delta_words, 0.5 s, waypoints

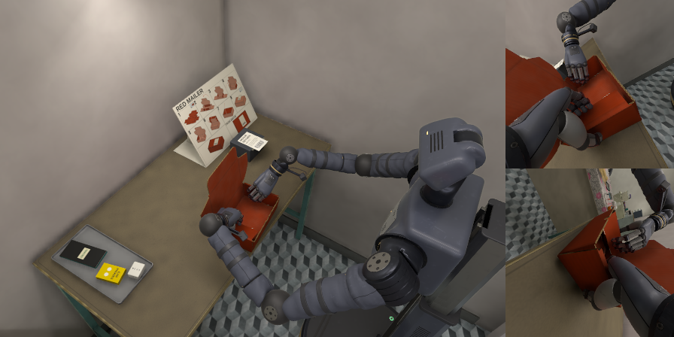R 41 1178 957, -47 86 20, -39 0 -92, 3, tips 14 39 123, 22 58 125, 4 58 123, -12 57 120, -27 58 109. L -43 1139 768, 4 99 10, -41 11 -90, 51, tips 15 -14 125, 21 -80 125, 4 -81 126, -12 -80 122, -28 -82 109. Base. Camera 2019, 2 73 69, 100 -2 0

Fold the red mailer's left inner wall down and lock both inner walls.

R left 1 down 2 away 1 tipaway 0 close 3t503530484i498481491m500491495r500496498l500500500 L left 7 down 22 near 1 ccw 1 tipleft 9 close 12t500491499i500505500m500502500r500506500l500506500 B500500500
